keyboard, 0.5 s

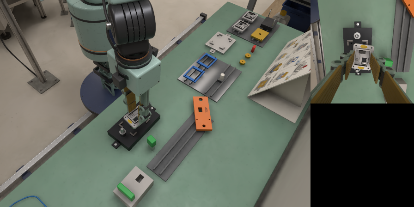R -52 661 451, -1 100 1, 68 2 -73, 44. Camera 1676, 1 81 59, 100 -1 0

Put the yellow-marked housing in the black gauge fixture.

> a12 f38 w11 k1 q7 l1 x11
